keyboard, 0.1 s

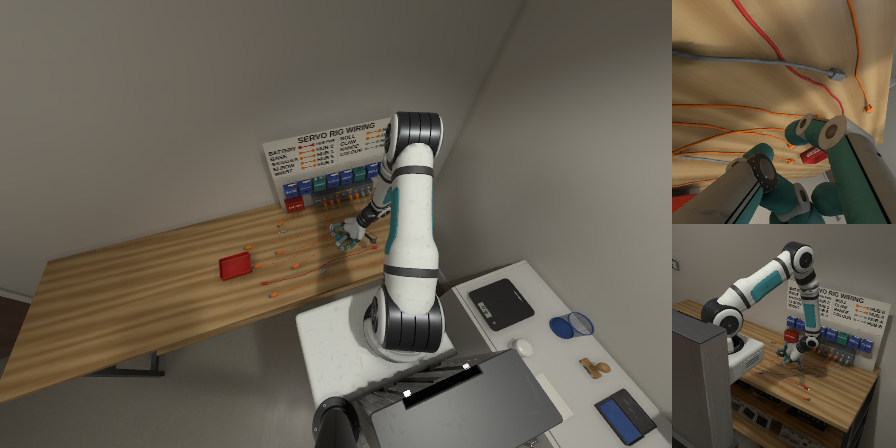R 9 862 489, -62 76 -20, -72 -65 -24, 38, tips 0 28 100, 15 -6 147, 16 22 108, -15 20 107, -16 -5 147. Camera 950, 0 83 56, 100 0 0

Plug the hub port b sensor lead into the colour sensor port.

> a13 f2 s19 q6
